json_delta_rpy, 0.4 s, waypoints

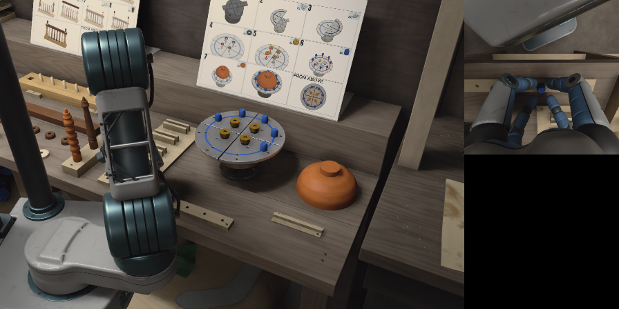R 118 293 42, 0 0 -100, -38 92 0, 32, tips 0 -25 158, 25 0 158, 0 26 157, -25 0 157. Base. Camera 424 -576 786, -6 80 -60, 100 8 0

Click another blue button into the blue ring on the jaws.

{"arm": {"position": {"x": 0.1, "y": -0.8, "z": -12.1}, "rotation": {"roll": 0.2, "pitch": 0.3, "yaw": 0.1}, "index": {"index_x": -0.1, "index_y": 0.0, "index_z": 0.0}, "middle": {"middle_x": 0.0, "middle_y": 0.5, "middle_z": -0.6}, "ring": {"ring_x": -0.7, "ring_y": 0.0, "ring_z": -0.7}}, "base": {"forward": 0.2, "left": 0.0, "turn_left": 0.0}}
